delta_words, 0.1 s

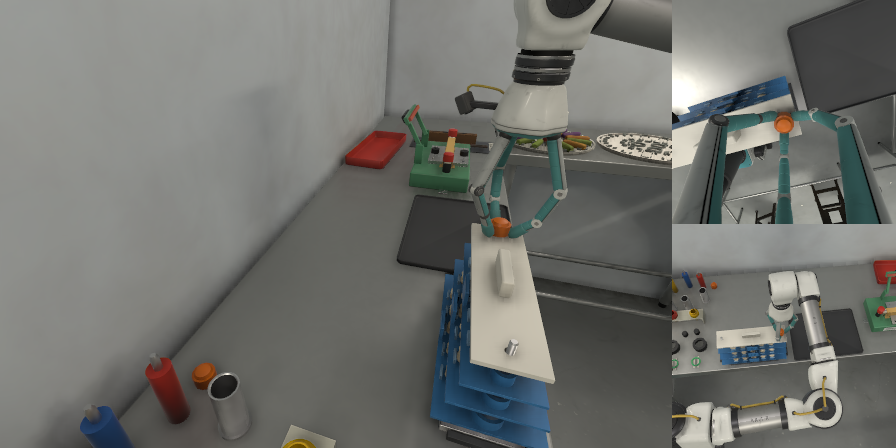R 238 271 432, 0 100 0, 91 0 40, 23, tips 0 -18 198, 15 10 198, -16 9 198. Base. Camera 414, -1 52 86, 100 2 0

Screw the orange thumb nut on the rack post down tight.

R up 2 away 1 cw 35 close 15t500521493i477485490m523486490
